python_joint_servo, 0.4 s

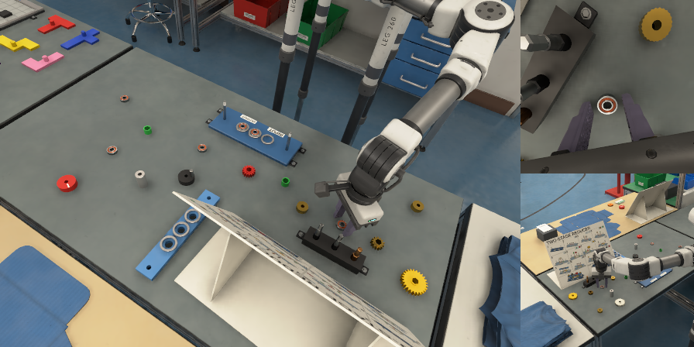R joints -78 92 108 94 88 71 27, 685 290 17, 0 -1 -100, -66 -75 0, 38. Torso joints 670. Base. Camera 1132 273 662, -56 -26 -79, -52 85 9
arm.servo_j([-1.370, 1.613, 1.891, 1.643, 1.543, 1.242, 0.465])
arm.gripper.move(0.038)
torso.move(0.670)
base.move(0.000, 0.000, 0.000)

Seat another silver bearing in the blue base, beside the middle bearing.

arm.servo_j([-1.363, 1.601, 1.902, 1.633, 1.553, 1.233, 0.466])
